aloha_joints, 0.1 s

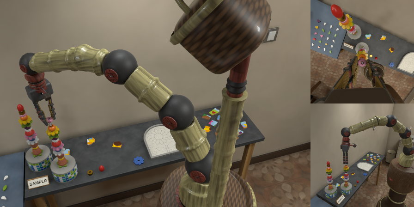R joints 9 29 20 60 0 71 21, 735 -107 1131, 0 0 -100, -49 -87 1, 29. Torso joints 265. Base. Camera -21 705 2047, 24 -73 -64, -95 -30 -1
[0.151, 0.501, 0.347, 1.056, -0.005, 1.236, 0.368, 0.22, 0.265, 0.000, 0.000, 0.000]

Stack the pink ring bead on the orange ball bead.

[0.152, 0.502, 0.356, 1.063, -0.005, 1.219, 0.367, 0.15, 0.265, 0.000, 0.000, 0.000]
